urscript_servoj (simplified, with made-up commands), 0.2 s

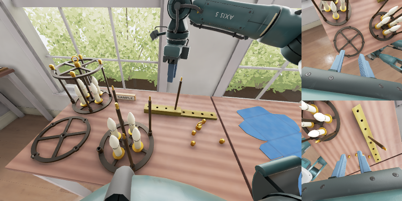R joints 115 38 -96 91 -70 99 -1, 473 -177 305, -1 0 -100, 82 -58 -1, 30. L joints 126 74 -102 81 -65 97 -43, 457 433 355, 23 -36 -90, -83 -56 1, 37. Torso joints 382. Base. Camera 112 -17 518, 74 -16 -66, -21 -98 0
right: servoj([1.9997, 0.6621, -1.6773, 1.5937, -1.2237, 1.7258, -0.0142])
right: rq_move(185)
left: servoj([2.2069, 1.2914, -1.7730, 1.4139, -1.1299, 1.6975, -0.7520])
left: rq_move(169)
set_torso([0.382])
set_base([0.000, 0.000, 0.0000])

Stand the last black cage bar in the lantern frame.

right: servoj([1.9850, 0.6809, -1.7101, 1.4527, -1.2697, 1.7318, -0.2858])
set_base([0.000, 0.000, 0.0002])
